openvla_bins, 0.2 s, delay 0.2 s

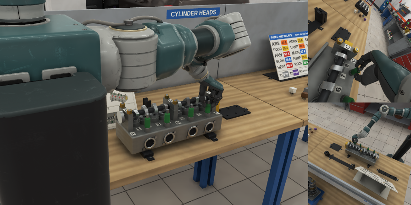R 220 4 1190, -4 90 43, 94 -11 33, 17, tips 14 29 124, 26 61 126, 5 60 125, -10 43 56, -22 42 51. Base. Camera 640, 3 -91 -42

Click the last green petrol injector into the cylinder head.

129 102 116 128 128 128 88 128 129 128 128 128 128 128 128 128 128 128 131 128 127 130 128 128 128
